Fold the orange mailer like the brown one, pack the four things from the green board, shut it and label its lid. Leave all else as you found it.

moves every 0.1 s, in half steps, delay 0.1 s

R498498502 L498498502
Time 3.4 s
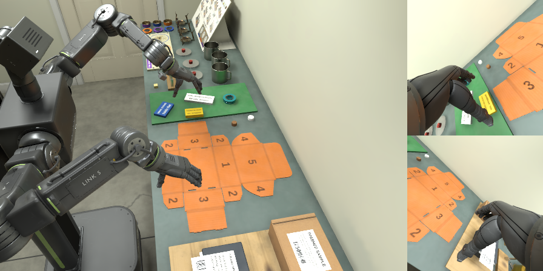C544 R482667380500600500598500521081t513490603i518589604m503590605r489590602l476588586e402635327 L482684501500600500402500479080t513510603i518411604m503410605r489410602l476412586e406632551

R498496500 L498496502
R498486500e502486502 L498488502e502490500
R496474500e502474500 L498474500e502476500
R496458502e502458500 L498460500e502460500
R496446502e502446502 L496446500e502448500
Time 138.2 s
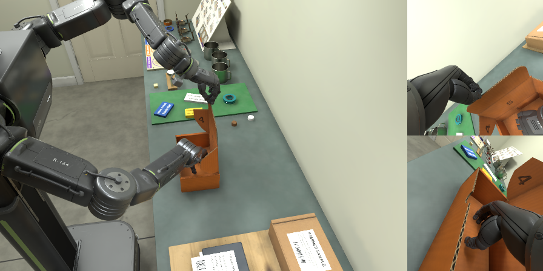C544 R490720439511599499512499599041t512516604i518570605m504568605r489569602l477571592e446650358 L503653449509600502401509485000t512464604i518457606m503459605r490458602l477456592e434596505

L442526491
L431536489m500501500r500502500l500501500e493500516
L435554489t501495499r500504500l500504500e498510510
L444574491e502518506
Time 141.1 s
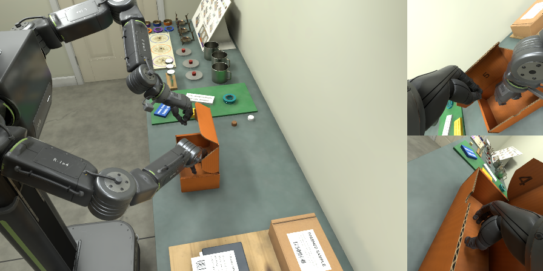C544 R490720439511599499512499599041t512516604i517570605m504568605r489569602l477571592e446650359 L482671445509600502401509486000t511465604i519459605m503459605r490458602l477456592e434602509

R498520492 L482500541t500499499i501498500m500499500r500499500l500499500
R496492490504504496500 L473500559t500506500i500492501m500493500r500493500l500494500
R492456490512508491500 L471502565t500503500i501494501m500497500r500497500l500497500
R488420491517512487500 L467500568t501507500i501489501m500493500r500493500l501495500e459494564
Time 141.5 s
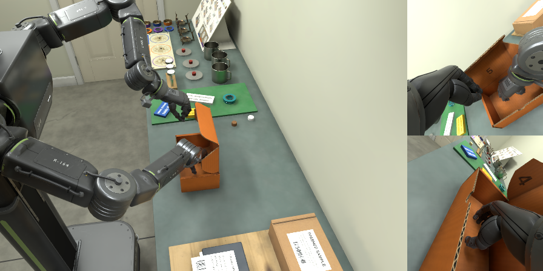C544 R490720438511599500513499599041t512516604i517570605m504568605r489569602l477571592e446650358 L480672451509600501401509486000t511467604i519457606m503455605r490454602l477453592e431602513

R482390491521514483500t500496500m500501500 L461500570500502500500t501502500i500493501m500498500r500498500l500498500e453492564
R461388480517520483500t500498500 L453500576500506502500t501506500i499492499m500493500r500493500l500494500
R444396469515528481500 L450502584500510502500t500502500i499498499m500497500r500498500l500497500
R430408451511536483500 L446508597500518504500t500507500i499494499m500493500r500493500l500493500
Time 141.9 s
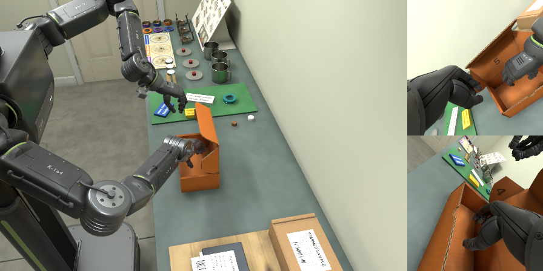C544 R487705436520598508521488597046t512510605i517569605m504569605r489569602l477571592e445646347 L474672462509600501401509487010t512473604i518449606m503450605r490449602l477448592e424601524

R427418435511540485500t500499500i500501500m500501500r500501500l500501500 L441512607500524504500t500502500i499498499m500497500r500498500l500497500
R444428412508538496500 L435514613500528506500t500507500i499493499m500493500r500493500l500492500e365536604
R467438391506536508500t500498500i500502500m500502500r500502500l500502500 L431514617502530506500t501502500i500498500m500497500r500497500l500497500e343556603
R490450374505530520500 L429514621502532506500t501507500i500493500m500493500r500493500l500492500
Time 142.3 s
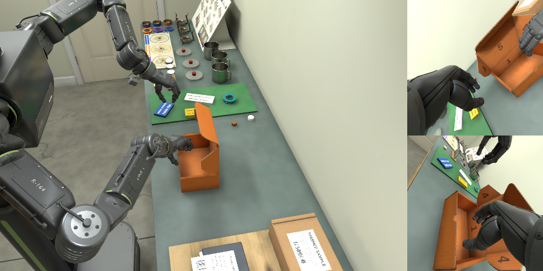C544 R478692426528596508538481590047t512510605i517569605m504569605r489570602l477572592e437647332 L466673479506600500400506499021t512478604i517444605m503444605r490443602l477442592e408603539

R506460366503526530500t500497500i500502500m500502500r500502500l500502500 L430516623502532506500t500503500i500497500m500497500r500497500l500497500
R512464361503524532500 L430516623500534506500t500508500i500493500m500493500r500493500l500493500
R516464361501522532500t500497500i500502500m500502500r500502500l500502500 L430516623500534506500t500503500i500498500m500498500r500498500l500498500
R516464361497520528500t500497500i500503500m500503500r500503500l500502499 L432516623500534506500t500507500i500493500m500493500r500493500l500493500
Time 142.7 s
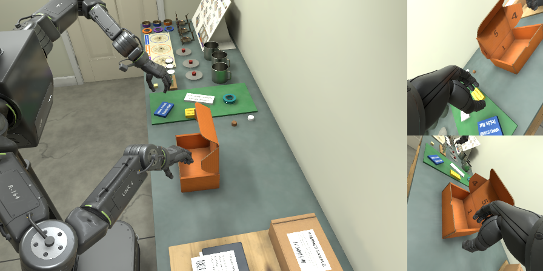C544 R478686406515599507553486583052t512507605i517571605m504571605r489572602l477574592e428639318 L455676498503600500401503517033t513484604i517438605m503438605r490437602l477435592e381612552

R514464363493516522500 L433514617500532504500t500507500i500492500m500492500r500492500l501494500
R512466365491514518500t500496500i500504500m500504500r500504500l500503499 L452510586502524502500
R510468373489512515500 L470504549t500504500l500496500
R508476408490508510500
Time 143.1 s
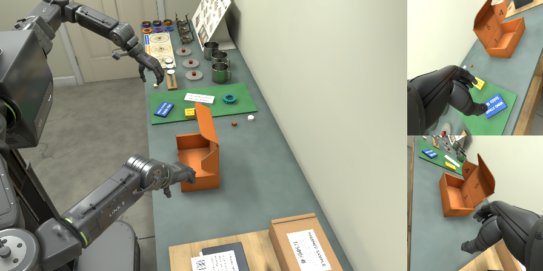C544 R480680385504600504562495579059t512503605i518575605m503575605r489576602l477575592e419630308 L445678515501600499405501532048t512491604i518430605m503430605r489429602l478429592e357620553

R504486446
hold
L498500500500500502500l500499499
hold
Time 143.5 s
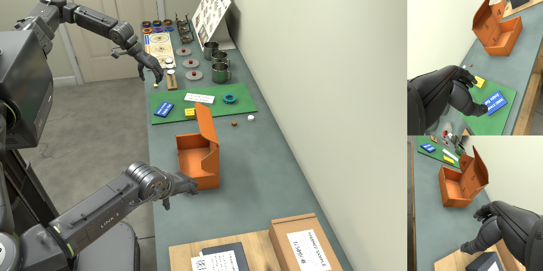C544 R481678376500600500564500577062t512502605i518576605m503576605r489577602l477578591e414626305 L445678516501600500406501534050t512492604i518429605m503429605r489429602l477427592e355620553

Ll500501500
Ll500501500
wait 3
R496498498 L496498500
hold
